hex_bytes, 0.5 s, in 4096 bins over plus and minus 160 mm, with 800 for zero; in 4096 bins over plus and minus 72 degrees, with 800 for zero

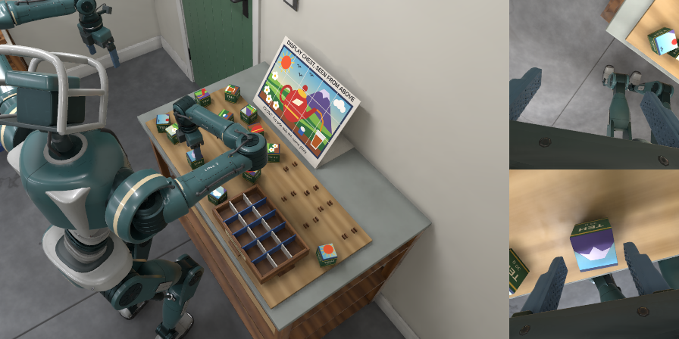R -215 1119 900, 1 100 -1, 49 -1 -87, 63. L -519 907 1140, 0 100 0, 81 0 -59, 110. Base. Camera 2011, 0 81 59, 100 0 0

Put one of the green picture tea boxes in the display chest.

7EF8048967FE7FF80F6C4800800800800800800000800800800
